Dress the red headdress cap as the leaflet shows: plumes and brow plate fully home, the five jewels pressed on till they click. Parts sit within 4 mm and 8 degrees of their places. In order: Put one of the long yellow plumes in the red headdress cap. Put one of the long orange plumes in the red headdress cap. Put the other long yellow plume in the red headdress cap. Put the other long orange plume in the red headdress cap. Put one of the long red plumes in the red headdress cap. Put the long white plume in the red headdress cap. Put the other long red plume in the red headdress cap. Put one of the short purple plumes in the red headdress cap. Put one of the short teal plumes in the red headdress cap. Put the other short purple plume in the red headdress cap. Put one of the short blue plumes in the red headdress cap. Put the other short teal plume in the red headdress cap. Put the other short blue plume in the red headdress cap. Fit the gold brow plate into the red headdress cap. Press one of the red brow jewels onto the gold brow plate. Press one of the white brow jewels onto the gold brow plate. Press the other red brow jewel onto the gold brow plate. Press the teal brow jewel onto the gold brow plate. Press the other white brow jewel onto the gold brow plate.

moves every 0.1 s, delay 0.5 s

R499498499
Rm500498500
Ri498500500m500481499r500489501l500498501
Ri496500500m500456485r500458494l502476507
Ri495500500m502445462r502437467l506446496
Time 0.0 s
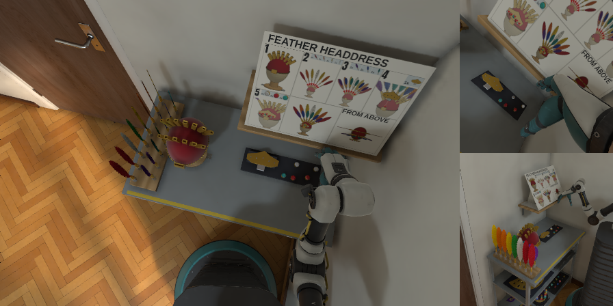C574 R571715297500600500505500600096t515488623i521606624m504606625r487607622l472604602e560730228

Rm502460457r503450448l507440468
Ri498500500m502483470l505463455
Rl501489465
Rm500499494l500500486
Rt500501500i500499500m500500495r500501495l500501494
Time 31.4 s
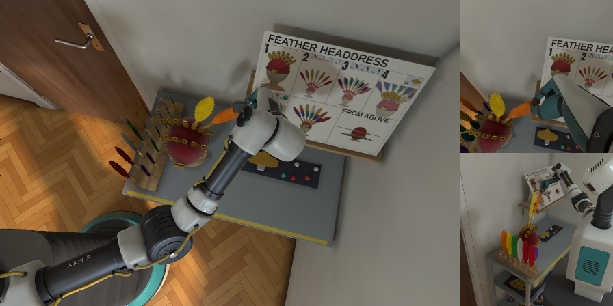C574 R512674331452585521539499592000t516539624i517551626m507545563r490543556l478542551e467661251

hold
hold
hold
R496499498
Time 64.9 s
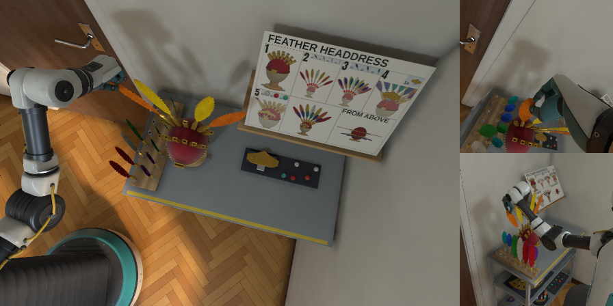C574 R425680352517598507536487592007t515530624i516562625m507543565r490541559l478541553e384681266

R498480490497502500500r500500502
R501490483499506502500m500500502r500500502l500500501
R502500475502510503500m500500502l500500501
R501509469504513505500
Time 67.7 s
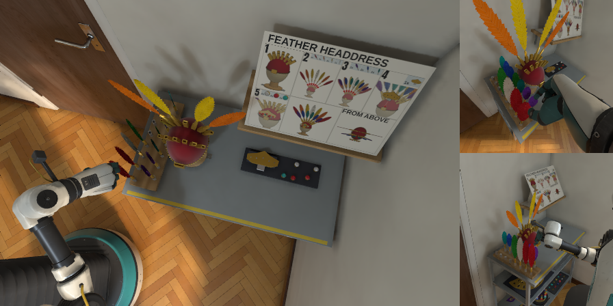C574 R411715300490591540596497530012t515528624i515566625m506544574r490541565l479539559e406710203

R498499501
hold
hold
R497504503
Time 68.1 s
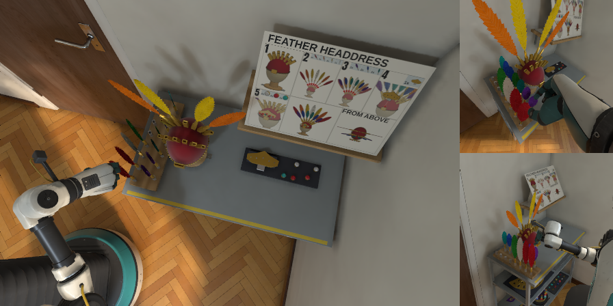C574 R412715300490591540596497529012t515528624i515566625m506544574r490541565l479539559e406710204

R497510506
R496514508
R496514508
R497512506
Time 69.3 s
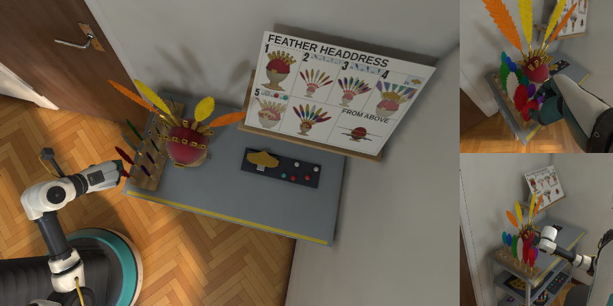C574 R411723304490591540596497529012t515528624i515566625m506544574r490541565l479539559e395717206

Rt500503500i501496500
Rt500503500i501496500
Rt500504500i500496500
Ri500496500
Rt500504500i500496500
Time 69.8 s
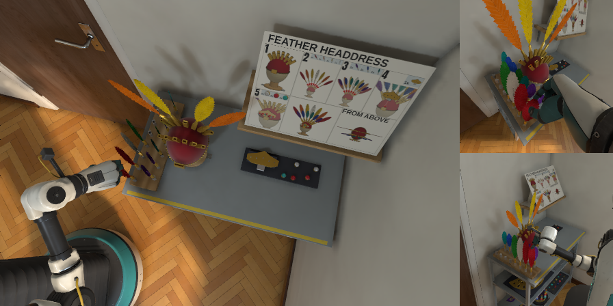C574 R410723304490591540596497529005t515532624i515561625m506544574r490541565l479539559e395717206

Rt499504500i500495500
Ri501495500
Rt499500500i500498500
Rt501504499i501495498m500500499
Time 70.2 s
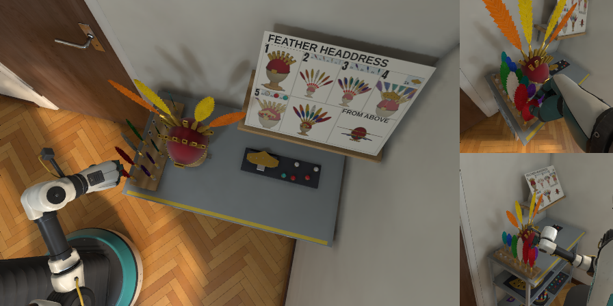C574 R410723304490591540596497529000t515536624i516556625m506544574r490541565l479539559e395717206

Rt501509497i501491496m500500497r500500497l500500498
Rt502513496i502491496l501500497
Rt501514495m500500497r500500497
Rt501512496i501494497m500500497r500500497l501501497
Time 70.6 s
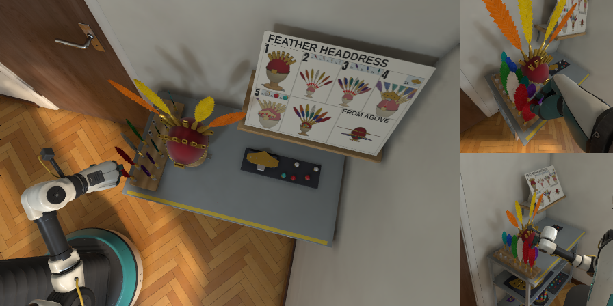C574 R410723304490591540596497529000t515538625i516553626m506544574r490541565l479539559e395717206

Ri501494497m500500497
Rt502512496i501494497m500500497r500500497l500500498
R499497500i501494497m500500497r500500497l500500498
R499492500501501500500
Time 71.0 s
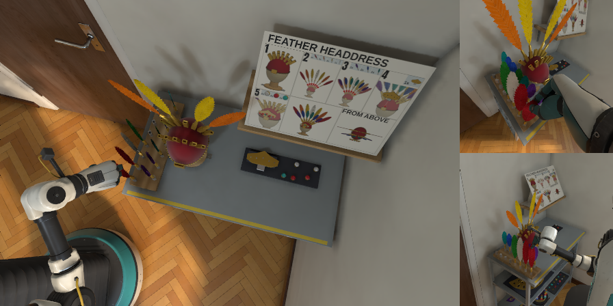C574 R410723304490591540596497530000t515537625i517550625m506544571r490541563l479539557e395717206

R500485500i501494497m500500497r500501498l500501498
R499482500
R499481500
R498482501500500501500i501494497m500501498r499501499l500501499
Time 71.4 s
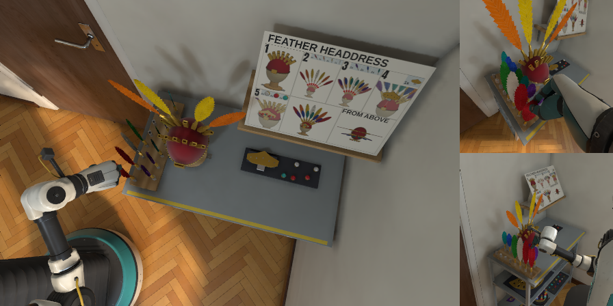C574 R410723304490591539596497529000t515537625i517550625m506544567r490541559l479540554e395717206

R497482503500499501500
R494481508501497501500
R491479514502496501500
R487478525503493501500
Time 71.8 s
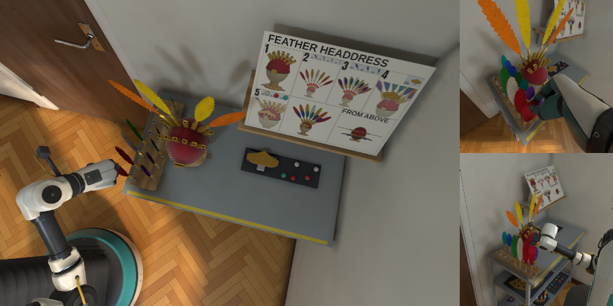C574 R411716304490591540596497529000t515537625i517550625m506544564r490542557l479541552e398715208

R485478536504489499500
R485479543505487496500
R485480546504486493500
R487481544502486490500
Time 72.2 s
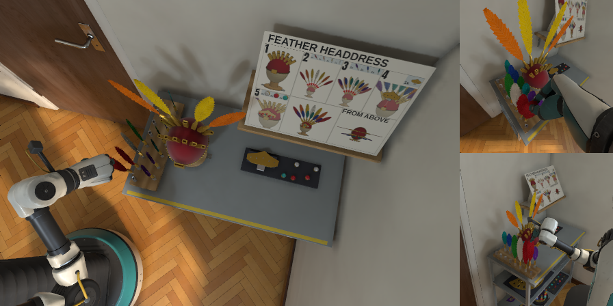C574 R409709307487590541595499532000t515537625i517550625m506545562r490542557l478541551e398713214

R489483540501487487500
R491484537499487486500
R492485533497488485500t503513495i501495497r500501499
R493486529496490485500
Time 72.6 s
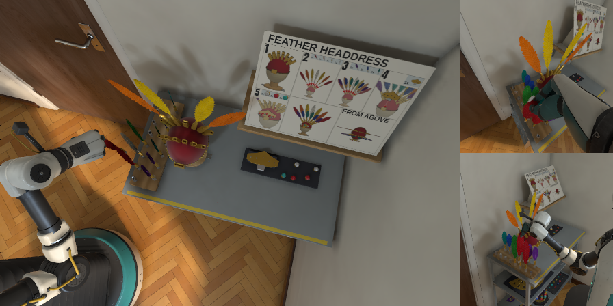C574 R403700325484589543587492549000t515537625i517550625m506545562r490542557l478541551e386714232

R493488525495491485500
R494488521493491485500
R496489517491492486500
R497490514490494487500
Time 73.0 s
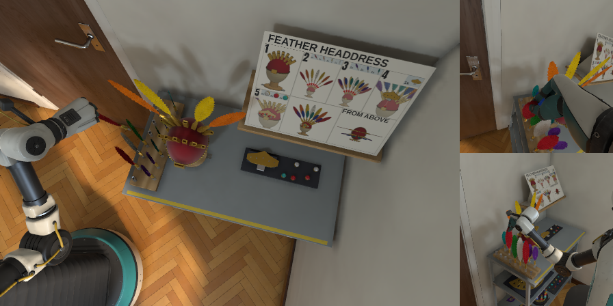C574 R399694342493592539573478565000t515537625i517550625m506545562r490542556l478541551e374709248

R497492511489494487500
R497492509488494487500
R497493508488494488500
R498493507487494489500
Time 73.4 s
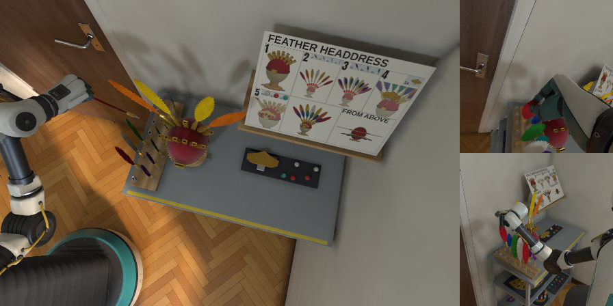C574 R398690352509595528557472577000t516537624i517550625m506545562r490543556l478541551e366701258

R498494506487494490500
R499494505489495491500
R500496503491495492500
R503500501495496495500
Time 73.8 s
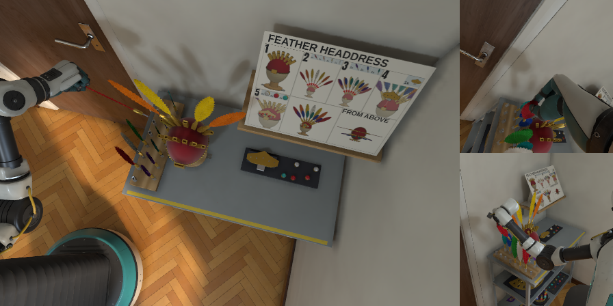C574 R398687356525596513545477586000t516537624i517550625m506545562r490543556l478541551e361692266

R507504500499498498500
R506504499500499499500
hold
hold
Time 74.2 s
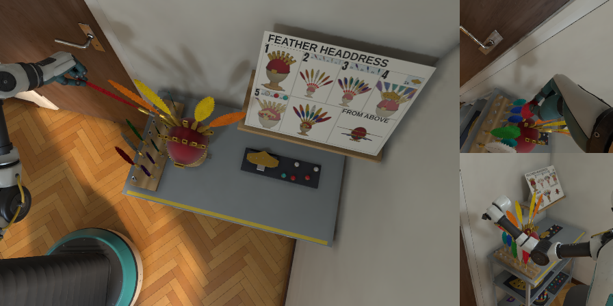C574 R398686358538593499535487593000t516537624i517550625m506545562r490543556l478541551e358685270

hold
hold
hold
R499498498
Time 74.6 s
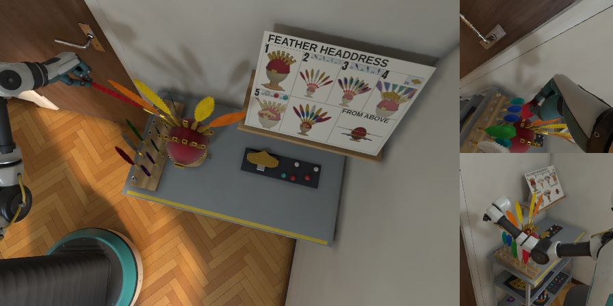C574 R401688358540592498533488594000t516537624i517550625m506545562r490543556l478541551e359685270

R499498497
hold
hold
hold
hold
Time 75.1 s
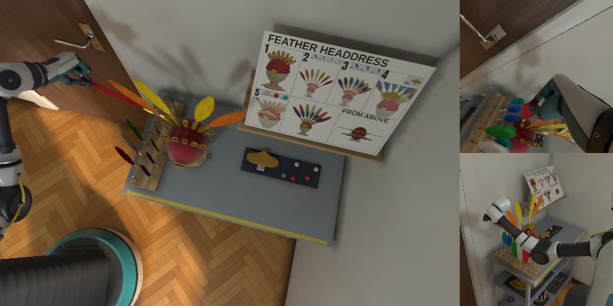C574 R401688359540592498533488594000t516537624i517550625m506545562r490543556l478541551e359686270

R500498498499501500500i500496498
R501498497
R501498496499501500500
hold
R500498498
R500498498500501500500
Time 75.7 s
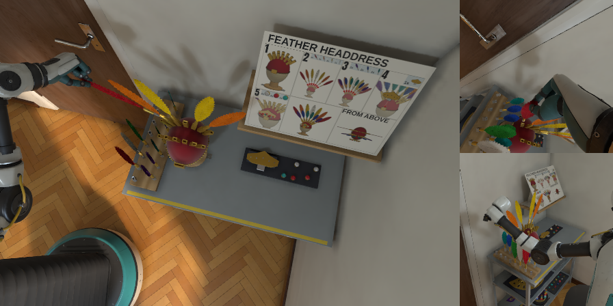C574 R401688358540592498533488594000t516537624i517550625m506545562r490543556l478541551e359686270

R500499498
R501499498
R501500498
R502501498499500500500
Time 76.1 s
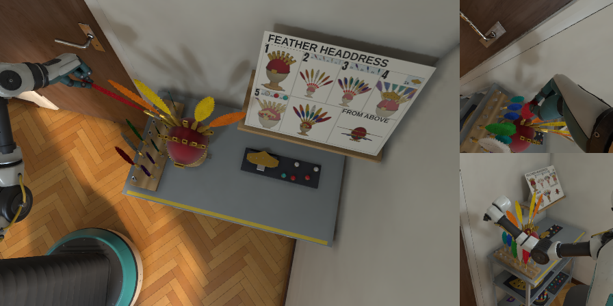C574 R401688357539592496534489593000t516537624i517550625m506545562r490543556l478541551e360686270

R502502499
R502503499499499500500
R502503499
R502503499499500500500
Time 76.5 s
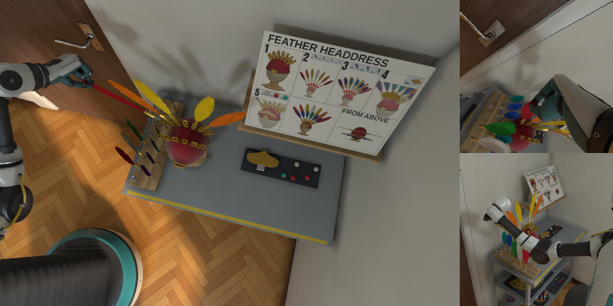C574 R402688357539592496535489593000t516537624i517550625m506545562r490543556l478541551e360686270

R502503499499500500500
R502502499
R502503499499499499500
R502503499
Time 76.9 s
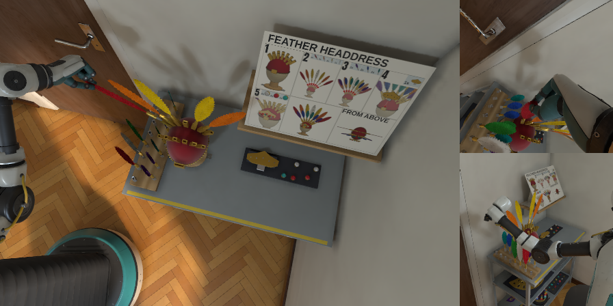C574 R404690357539592495534491594000t516537624i517550625m506545562r490543556l478541551e361686269

R502502498499500500500
R502502498
R502501499
R502501498
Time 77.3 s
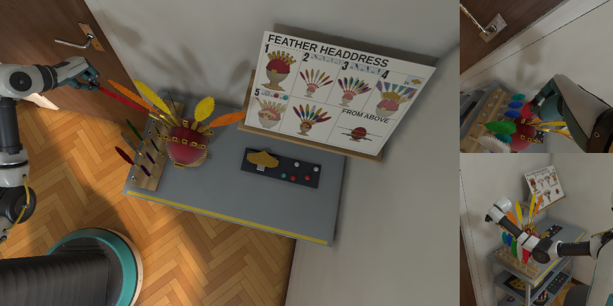C574 R405692357539592494534492594000t516537624i517550625m506545562r490543556l478541551e362686269

R502501498
R499498499
hold
hold
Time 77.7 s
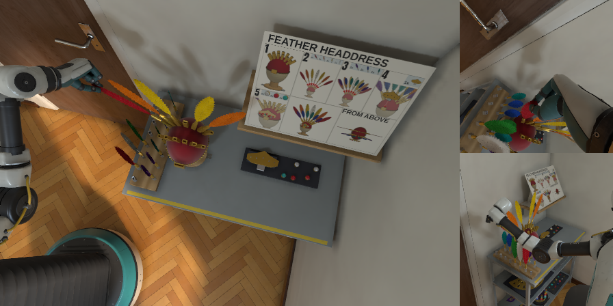C574 R406694357539592493533493594000t516537624i517550625m506545562r490543556l478541551e363686269

hold
hold
hold
Ri501497499
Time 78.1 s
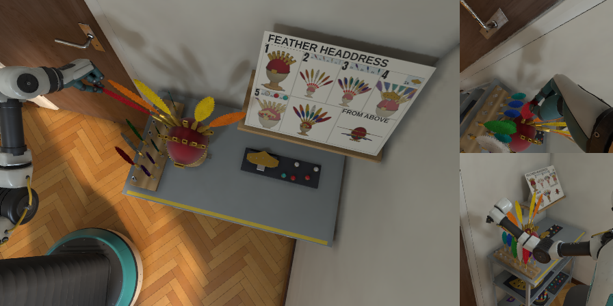C574 R407694357539592493533493594000t516537624i517550625m506545562r490543556l478541551e363686269

Rt501506498i500498499
Rt500499500i500501500
Rt500498500i499502501
Rt500496500i499505502
Rt500491500i498516501m500499503r500499502l500499502
Rt500491500i498517501m500499506r500499504l501497503
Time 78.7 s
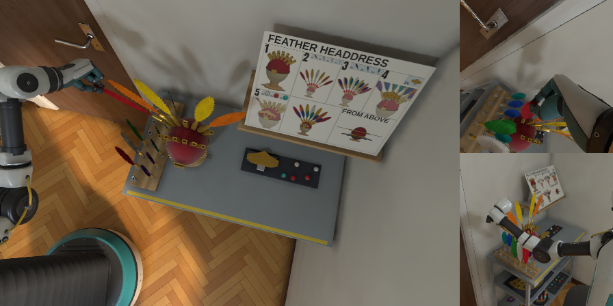C574 R407694357539592493533493594000t516537624i517550625m506545562r490543556l478541551e363686269

Rt500497500i499509499m500499504r500497505l501498505
Rt500504500i500500499m500500507r500499506
R495491499t500501500i500500499l500500503
R491481500m500500505r500500504
